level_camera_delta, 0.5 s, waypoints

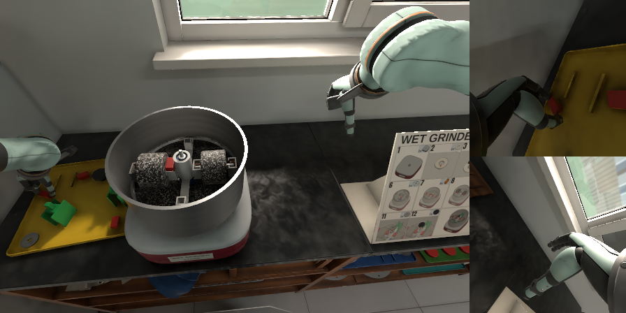R 232 271 355, 27 96 3, -7 -1 100, 81, tips 13 -11 103, 18 89 104, 3 89 105. L -559 532 316, -3 98 -19, 99 0 -16, 24, tips 13 -14 104, 13 -64 105, 5 -37 62. Base. Camera 561, 1 75 66, 100 -1 0

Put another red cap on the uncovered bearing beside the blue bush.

R500500500t500500500i500500500m500500500 L499506500500500500495t500495500i500505500m500500500 B500500500
